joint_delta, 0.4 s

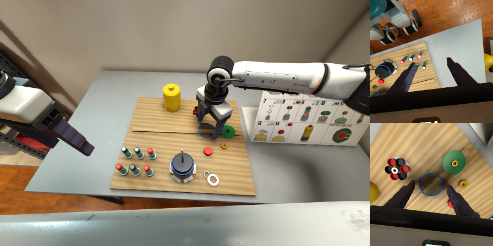R joints 82 29 -95 96 -98 82 -51, 457 -106 845, 0 0 -100, -87 -49 0, 90. L joints 122 71 -104 136 -71 94 -129, 300 264 1024, 0 -1 -100, 24 97 0, 86. Torso joints 369. Base. Head -2 55. Camera 142 -3 1327, 57 -2 -82, -4 -100 0

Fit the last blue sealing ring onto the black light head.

R487496493492487487499500 B500500500 E501500
